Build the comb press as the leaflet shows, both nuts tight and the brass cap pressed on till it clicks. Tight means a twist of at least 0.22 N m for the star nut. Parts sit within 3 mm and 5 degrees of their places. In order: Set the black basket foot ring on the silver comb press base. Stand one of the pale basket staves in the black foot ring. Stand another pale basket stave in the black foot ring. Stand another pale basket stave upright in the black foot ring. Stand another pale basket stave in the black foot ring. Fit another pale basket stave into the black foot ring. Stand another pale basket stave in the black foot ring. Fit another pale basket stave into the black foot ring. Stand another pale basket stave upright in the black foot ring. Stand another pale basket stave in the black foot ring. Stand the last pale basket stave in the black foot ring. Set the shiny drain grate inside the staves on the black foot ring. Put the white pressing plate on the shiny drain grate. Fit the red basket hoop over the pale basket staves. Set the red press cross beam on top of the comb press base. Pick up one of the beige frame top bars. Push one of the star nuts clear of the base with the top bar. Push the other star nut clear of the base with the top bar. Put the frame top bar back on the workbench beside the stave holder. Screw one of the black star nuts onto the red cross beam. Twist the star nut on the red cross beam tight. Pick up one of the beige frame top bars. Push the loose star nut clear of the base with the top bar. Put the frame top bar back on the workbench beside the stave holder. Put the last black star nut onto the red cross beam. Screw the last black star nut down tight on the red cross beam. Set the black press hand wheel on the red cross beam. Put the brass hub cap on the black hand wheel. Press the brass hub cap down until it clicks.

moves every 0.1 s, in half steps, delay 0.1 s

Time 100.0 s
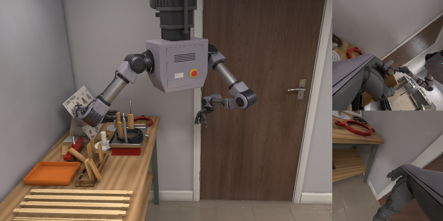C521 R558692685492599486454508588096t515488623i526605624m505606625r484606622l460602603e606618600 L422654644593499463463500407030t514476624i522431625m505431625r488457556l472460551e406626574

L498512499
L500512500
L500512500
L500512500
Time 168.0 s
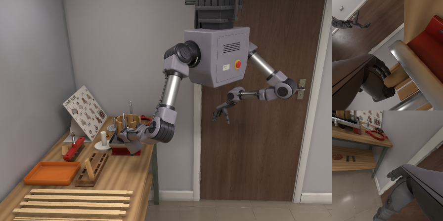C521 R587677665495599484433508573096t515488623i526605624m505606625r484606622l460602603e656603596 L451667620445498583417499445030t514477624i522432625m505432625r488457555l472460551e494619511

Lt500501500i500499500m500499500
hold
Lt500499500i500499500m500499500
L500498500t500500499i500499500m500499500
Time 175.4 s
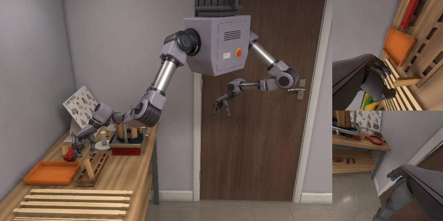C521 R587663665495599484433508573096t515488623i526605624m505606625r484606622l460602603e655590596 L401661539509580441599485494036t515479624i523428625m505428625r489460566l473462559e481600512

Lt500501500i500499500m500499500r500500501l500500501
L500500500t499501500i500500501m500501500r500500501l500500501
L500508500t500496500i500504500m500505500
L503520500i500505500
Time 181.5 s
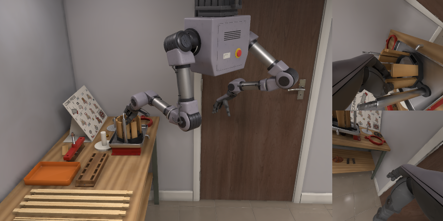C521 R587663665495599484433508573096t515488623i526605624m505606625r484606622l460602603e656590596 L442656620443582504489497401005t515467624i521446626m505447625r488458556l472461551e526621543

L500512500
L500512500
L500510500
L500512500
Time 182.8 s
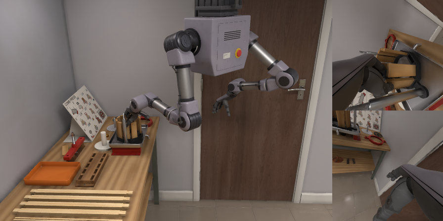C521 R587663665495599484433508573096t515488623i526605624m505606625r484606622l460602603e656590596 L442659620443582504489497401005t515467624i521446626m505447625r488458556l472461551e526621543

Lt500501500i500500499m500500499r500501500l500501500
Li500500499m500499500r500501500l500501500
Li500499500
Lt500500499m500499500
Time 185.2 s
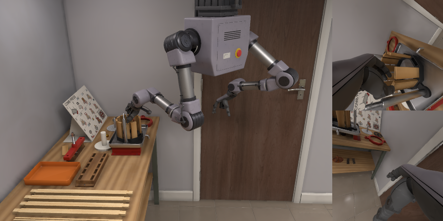C521 R587663665495599484433508573096t515488623i526605624m505606625r489540571l473538564e656590596 L444652619443582504489497401022t515472624i522434626m505435625r489460566l473463560e529621544

Rl500500498
R502498501501500498500t500502501i500498501m500498500 L500496503501498498500
R508490506506500495500t500506501i499495501m500494500l500500499 L497482510504494495500
R516480515516502489500t500509501i499491501m500491500 L491464518508486493500
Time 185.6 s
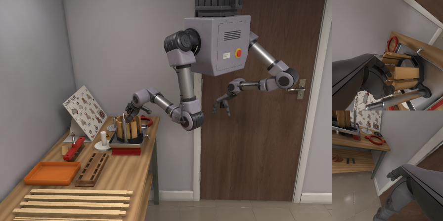C521 R587663665496599485433508573096t515488623i526605625m505606625r489540566l473538560e655590596 L445652619443582504490497401022t515472624i522434626m505435625r489460566l473463560e529621544

R528468523526504479500t500510501i499490500m500490500 L484440525514476488500
R536458532533504473500t500510500i499490500m500489500 L475420529519470482500
R541452536537504468500t500510500i499490500m500489500 L467408530520466480500
R542448537538506466500t500510500i500496500m500489500 L463406529521466478500
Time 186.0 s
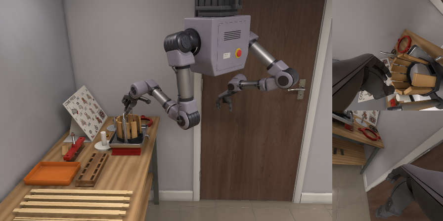C521 R594656672511599504435504576075t515502625i525591626m505592625r489540566l473538559e653588590 L441638625452587503508508401022t515472624i522434626m505435625r489460566l473463560e525623552

R542446534538506463500i500497500m500497500 L461406528523466480500
R539444532537506461500t499500500i500501500m500499500 L461404528524464481500
R536442532537506461500t500501500i500497500m500498500 L463406529526464479500
R530442527533504463500t500504500i500498500 L464410528523466480500
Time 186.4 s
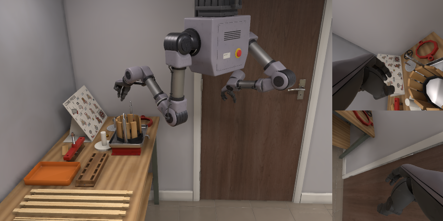C521 R604643679537588528440500580064t515508625i524588626m505586625r489540566l473538559e645587581 L433618631464593508535522409022t515472624i522434626m505435625r489460566l473463560e511624564

R524440521532502464500t501516499i500493500m500493499r500500498l500500498 L462412527523466480500
R521442516528502466500t500501500i500499500m500499500r500501500l500500501 L466422525520470483500
R516454509522502474500i500499500r500500501l500500501 L474442518515478486500
R508468506514500481500r500500501l500500501 L483462512512486491500
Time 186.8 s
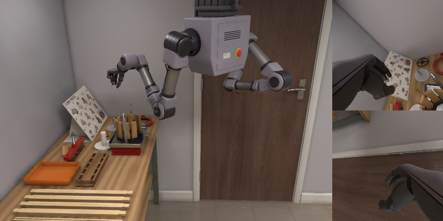C521 R610631684558569544441498581052t515516624i524583626m505581625r489540565l473538559e638587576 L427601637474595516558528424022t515472624i522434626m505435625r489460566l473463560e497621577

R503484502507500490500 L494482505505492496500
Rm500501500
R502500501
L500500500
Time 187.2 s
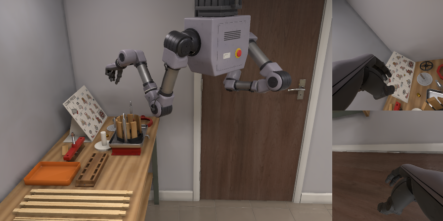C521 R611627685562563547441498581058t515511625i524583626m505583625r489540566l473538560e637587575 L425597638476596518563529428022t515472624i522434626m505435625r489460566l473463560e493619581

hold
hold
B500499503
B501498509
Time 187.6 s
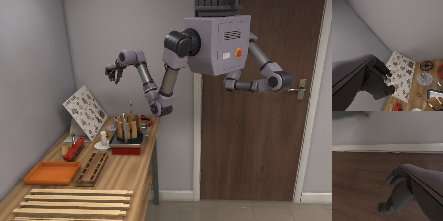C521 R611627685562563547441498581058t515511625i524583626m505583625r489540566l473538560e637587575 L425597638476596518563529428022t515472624i522434626m505435625r489460566l473463560e493619581

B502498515
B502497520
B503496525
B503494530
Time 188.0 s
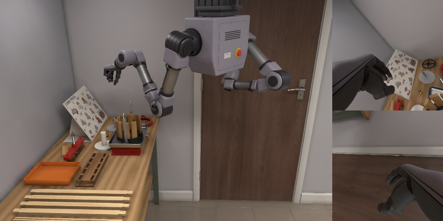C521 R607627687560563549438498578058t515511625i524583626m505583625r489540566l473538560e638587579 L424597634475595517565529430022t515472624i522434626m505435625r489460566l473463560e494619579

B504493536
B504493540
B505492545
B506491549
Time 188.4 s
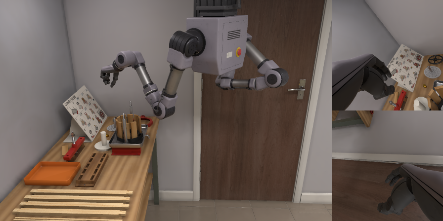C521 R597627695554563556429498571058t515511625i524583626m505583625r489540566l473538560e639587590 L421597621474595514573529438022t515472624i522434626m505435625r489460566l473463560e496619575

B506490554
B507490558
B507489563
B508489567
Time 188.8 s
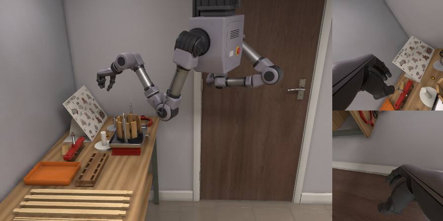C521 R580627704544563564419498558058t515511625i524583626m505583625r489540566l473538560e640587606 L419597602472595509582529451022t515472624i522434626m505435625r489460566l473463560e500619569

B508488570
B509487575
B508487575
B509486579
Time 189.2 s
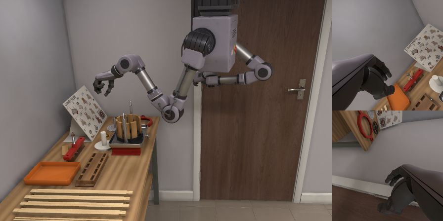C521 R558627712530563572408498540058t515511625i524583626m505583625r489540566l473538560e636587627 L421597578471595503591529469022t515472624i522434626m505435625r489460566l473463560e507619563

B510486582
B510486584
B510485586
B510484588
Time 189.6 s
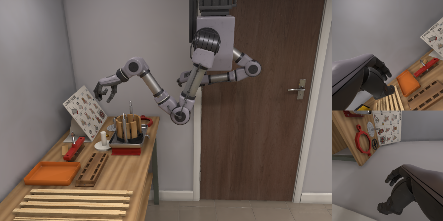C521 R530627713512563577401498517058t515511625i524583626m505583625r489540566l473538560e627587650 L429597551471595496595529492022t515472624i522434626m505435625r489460566l473463560e517619557

B510485588
B511485590
B511485588
B511484591
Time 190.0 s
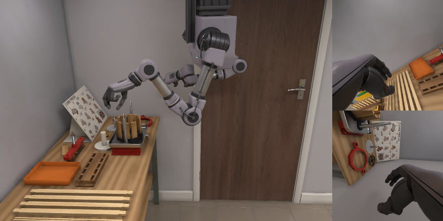C521 R501627708491563577400498491058t515511625i524583626m505583625r489540566l473538560e611587672 L446597525473595489594529517022t515472624i522434626m505435625r489460566l473463560e528619554

B510485588
B510485589
B510485588
B510485586
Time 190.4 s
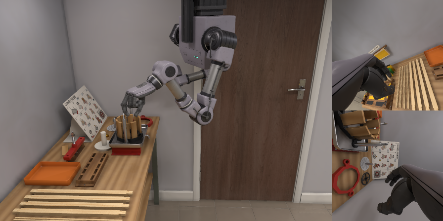C521 R474627696472563573406498465058t515511625i524583626m505583625r489540566l473538560e590587689 L468597505476595482587529540022t515472624i522434626m505435625r489460566l473463560e541619554

B510485586
B510485583
B510486581
B509487578
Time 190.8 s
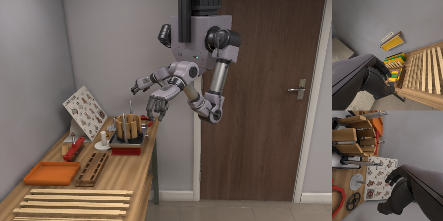C521 R455627681457563565416498446058t515511625i524583626m505583625r489540566l473538560e566587700 L490597493481595477576529558022t515472624i522434626m505435625r489460566l473463560e552619557

B509487576
B508487572
B508488567
B507489565
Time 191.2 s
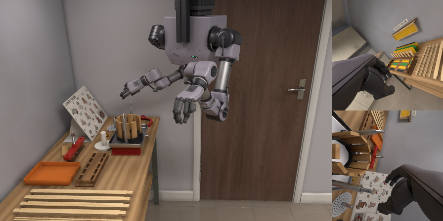C521 R437627659442563552432498427058t515511625i524583626m505583625r489540566l473538560e543587705 L518597485487595473559529575022t515472624i522434626m505435625r489460566l473463560e561619562

B507489561
B506490556
B506491552
B505492547
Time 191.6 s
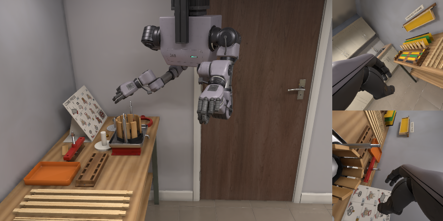C521 R429627641434563541446498416058t515511625i524583626m505583625r489540566l473538560e524587705 L538597484492595471545529584022t515472624i522434626m505435625r489460566l473463560e567619567

B505493542
B504493537
B504494533
B503495527
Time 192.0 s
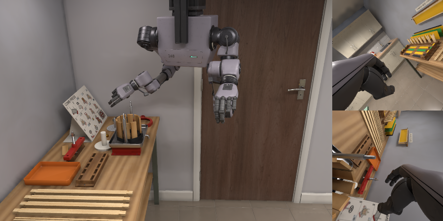C521 R425627628430563533456498410058t515511625i524583626m505583625r489540566l473538560e511587702 L552597485495595471535529589022t515472624i522434626m505435625r489460566l473463560e571619571

B502496521
B501497516
B501498511
hold
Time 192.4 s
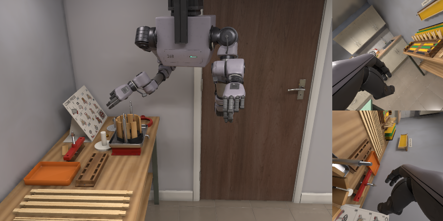C521 R423627622428563529461498408058t515511625i524583626m505583625r489540566l473538560e504587701 L558597486497595470530529591022t515472624i522434626m505435625r489460566l473463560e573619574

hold
hold
hold
R490512500497504498500
R476526499495508496500
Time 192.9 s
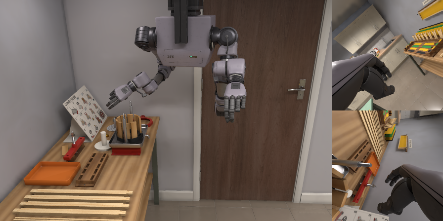C521 R423627621428563528462497408058t515511625i524583626m505583625r489540566l473538560e503587700 L559597486498595470529529591022t515472624i522434626m505435625r489460566l473463560e573619574

R453542502494514495500
R437556507492518494500
R422562511492520494500
R418562516493520492500
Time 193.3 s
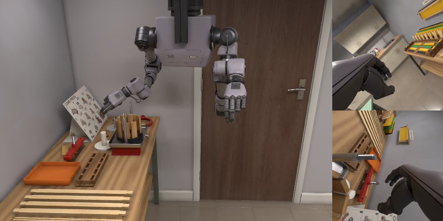C521 R412638622434567532452494412058t515511625i524583626m505583625r489540566l473538560e480590704 L559597487498596470529529591022t515472624i522434626m505435625r489460566l473463560e573619574

R417562517492522491500
R414562518490522490500
R412560514490522487500
R409558511486524485500
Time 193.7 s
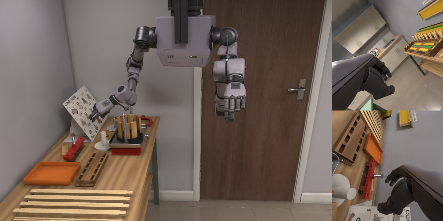C521 R397649625442573536440493420058t515511625i524583626m505583625r489540566l473538560e449587703 L559597487498596470529529591022t515472624i522434626m505435625r489460566l473463560e573619574

R408554506482524484500
R409552504479524484500
R404552500479526482500
R406550499479526482500
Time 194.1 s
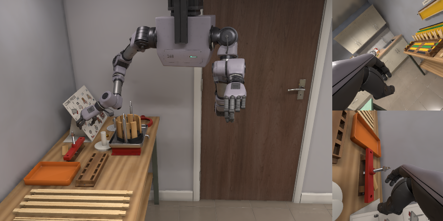C521 R378662627457583536427491433058t515511625i524583626m505583625r489540566l473538560e428582696 L559597487498596470529529591022t515472624i522434626m505435625r489460566l473463560e573619574

R405548496479524482500
R408550496479522482500
R411552495476520479500
R415558496472520477500
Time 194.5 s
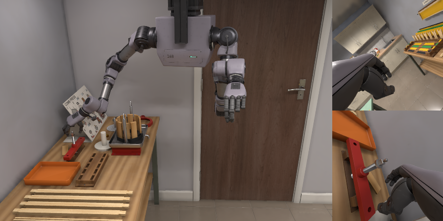C521 R356674626478594527413494451058t515511625i524583626m505583625r489540566l473538560e419583687 L559597487498595470529529591022t515472624i522434626m505435625r489460566l473463560e573619574

R428560499468520476500
R448558496467518477500
R467546497472514484500
R481530496482508491500
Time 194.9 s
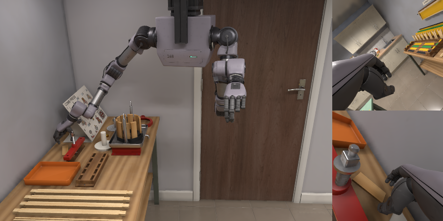C521 R343686625497600506407500464058t515511625i524583626m505583625r489540566l473538560e418592677 L559597487498595470529529591022t515472624i522434626m505435625r489460566l473463560e573619574

R494514498491504496500
hold
hold
R500502500t500502500i500499500m500498500
R500506500m500499500
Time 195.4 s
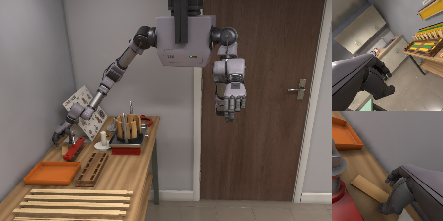C521 R341689625500600500406500467058t515511625i524583626m505583625r489540566l473538560e419595673 L559597487498595470529529591022t515472624i522434626m505435625r489460566l473463560e573619574

R500510500t500508500i500497500m500496500r500500499l500500499
R502512501t500501500i500498500m500499500r500500501l500500499
R502512501t500504500i500497500m500497500r500500499
R501512498t500497500i500499500m500501500r500500501l500500501
